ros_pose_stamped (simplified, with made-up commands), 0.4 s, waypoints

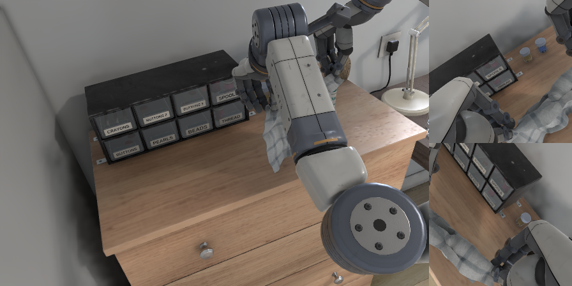R 344 -195 208, -8 17 -98, 84 -51 -16, 0, tips 15 44 122, 20 55 126, 4 50 124, -13 48 122, -28 50 109. L 457 -78 204, -10 -12 -99, -55 83 -4, 0, tips 15 -38 125, 25 -47 125, 4 -50 126, -12 -47 122, -27 -49 109. Camera 386 472 558, 26 -74 -62, -96 -24 -12
right_pose: {position: {x: 0.3437, y: -0.1946, z: 0.2084}, orientation: {x: -0.870, y: -0.484, z: -0.004, w: 0.093}}
right_gripper: {position: 0.0000}
right_thumb: {thumb_x: 0.0147, thumb_y: 0.0441, thumb_z: 0.1220}
right_index: {index_x: 0.0202, index_y: 0.0553, index_z: 0.1261}
right_middle: {middle_x: 0.0036, middle_y: 0.0502, middle_z: 0.1236}
right_ring: {ring_x: -0.0126, ring_y: 0.0481, ring_z: 0.1219}
right_little: {little_x: -0.0279, little_y: 0.0499, little_z: 0.1091}
left_pose: {position: {x: 0.4566, y: -0.0779, z: 0.2044}, orientation: {x: 0.286, y: -0.955, z: 0.042, w: 0.064}}
left_gripper: {position: 0.0000}
left_thumb: {thumb_x: 0.0150, thumb_y: -0.0383, thumb_z: 0.1255}
left_index: {index_x: 0.0253, index_y: -0.0468, index_z: 0.1245}
left_middle: {middle_x: 0.0037, middle_y: -0.0497, middle_z: 0.1256}
left_ring: {ring_x: -0.0124, ring_y: -0.0465, ring_z: 0.1219}
left_little: {little_x: -0.0272, little_y: -0.0488, little_z: 0.1088}

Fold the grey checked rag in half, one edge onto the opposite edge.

right_pose: {position: {x: 0.3429, y: -0.1947, z: 0.2078}, orientation: {x: -0.870, y: -0.484, z: -0.004, w: 0.094}}
right_thumb: {thumb_x: 0.0176, thumb_y: 0.0612, thumb_z: 0.1141}
right_index: {index_x: 0.0196, index_y: 0.0399, index_z: 0.1199}
right_middle: {middle_x: 0.0041, middle_y: 0.0467, middle_z: 0.1218}
right_ring: {ring_x: -0.0126, ring_y: 0.0490, ring_z: 0.1219}
right_little: {little_x: -0.0277, little_y: 0.0509, little_z: 0.1091}
left_pose: {position: {x: 0.4577, y: -0.0785, z: 0.2039}, orientation: {x: 0.286, y: -0.955, z: 0.042, w: 0.065}}
left_thumb: {thumb_x: 0.0177, thumb_y: -0.0667, thumb_z: 0.1135}
left_index: {index_x: 0.0190, index_y: -0.0346, index_z: 0.1190}
left_middle: {middle_x: 0.0045, middle_y: -0.0424, middle_z: 0.1218}
left_little: {little_x: -0.0271, little_y: -0.0489, little_z: 0.1088}
